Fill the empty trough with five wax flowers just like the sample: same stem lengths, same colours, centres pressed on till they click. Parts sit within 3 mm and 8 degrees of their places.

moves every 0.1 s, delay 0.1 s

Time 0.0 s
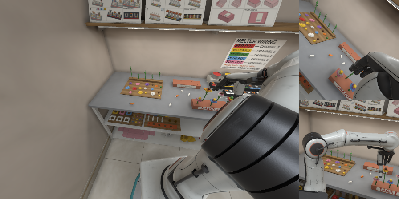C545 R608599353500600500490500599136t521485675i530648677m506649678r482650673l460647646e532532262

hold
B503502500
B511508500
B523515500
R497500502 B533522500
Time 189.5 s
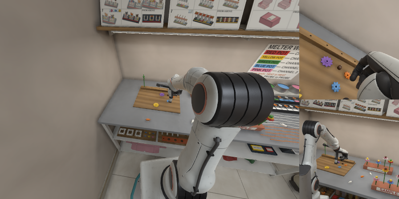C545 R545652405502600501535499594030t522531657i523602658m508562605r486557594l470556584e535534284

R450513492499497502500
R450514492500497501500
R457513493500497501500
R468511494
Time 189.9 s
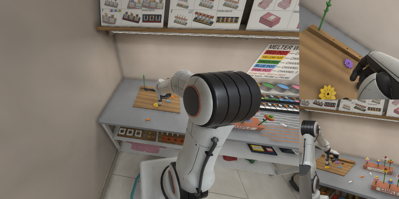C545 R523657402501600501531499595030t522531657i523602658m508562605r486557594l470556584e531535285

R481508496500498501500
R493504498500499501500
hold
R501499499
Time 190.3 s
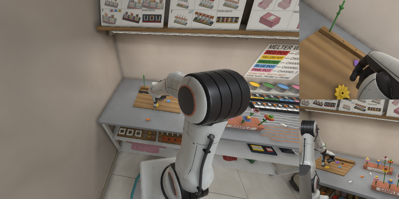C545 R516660401501600501530499595030t522531657i523602658m508562605r486557594l470556584e529535287

hold
hold
hold
R502500500
hold
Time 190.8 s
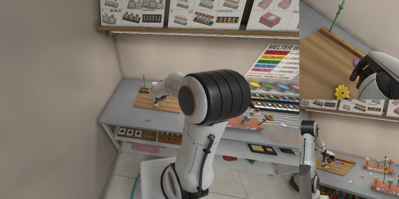C545 R516660401500600500530499596030t522531657i523602658m508562605r486557594l470556584e529535286

hold
hold
R501506499500499500500
R501513499500498500500
R502516499500498500500
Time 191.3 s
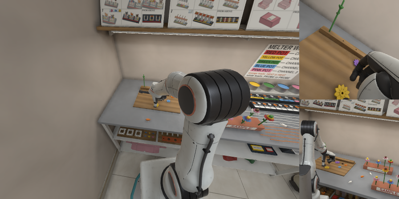C545 R517661401500600500529499596030t522531657i523602658m508562605r486557594l470556584e529535287

R501515499
R501512499
R500510499
hold
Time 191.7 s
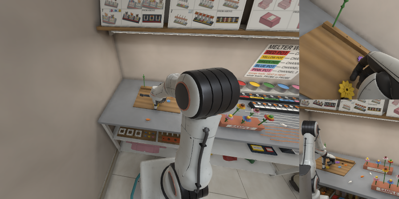C545 R517668401501600500527500596030t522531657i523602658m508562605r486557594l470556584e528537291

R500501499
hold
Ri499500501
R501500499t501503498i500497499
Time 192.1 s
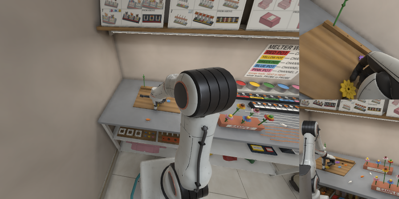C545 R517670401500600501527499596030t522531657i523602658m508562605r486557594l470556584e528537292

Rt501505498i500495499
hold
Ri501496499
Rt500498501i501498499
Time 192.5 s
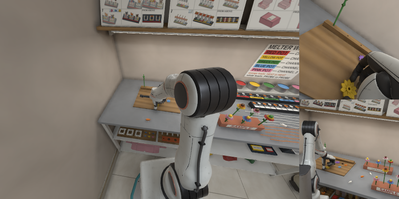C545 R517670401500600500527499596024t523535655i523598657m508562605r486557594l470556584e528537292

Rt500500501i501496498m500500498r500500498l500500499
Rt500503500i500495498m501500495r500500496l501500496
Rt500504499i500496499r500500496
Rt501507497i501495499m500500495r500500496l501501496
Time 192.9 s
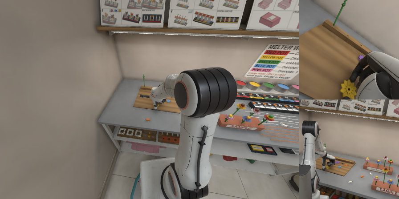C545 R517670401500600500527499596024t523534656i524596656m509562603r486557592l470556583e528537292

Rm500500496r500500496l501501496
Ri501495499m500500496r500500496
Rm500500496r500501496l500501497
Rt500505498i500494499m500500496r500501496l500501497
